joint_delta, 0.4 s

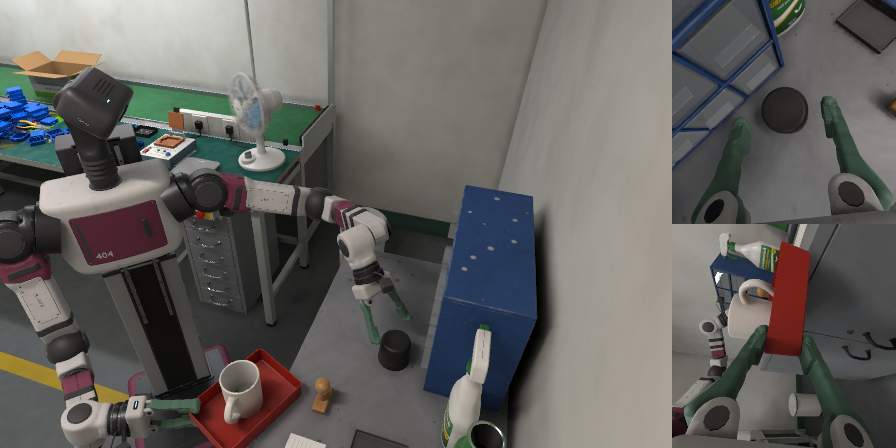R joints 17 -4 73 -99 66 1, 478 43 880, 30 95 -11, -3 -10 -99, 36. L joints 19 72 81 -117 67 12, 515 492 953, 60 14 -79, 25 -97 2, 87. Torso joints 709. Camera 1044 90 1743, -71 35 -61, 44 90 0

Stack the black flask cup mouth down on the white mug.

R498499499508500494465 L521441444456482457500
